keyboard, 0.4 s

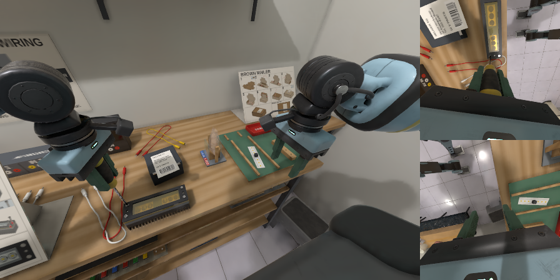R 196 281 247, 0 100 0, -35 0 93, 55. L -240 279 197, -1 100 1, 3 1 -100, 29. Base. Head -21 39. Camera 472, 0 63 77, 100 0 0

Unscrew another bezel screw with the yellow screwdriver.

L> a2 r8 e42 x29
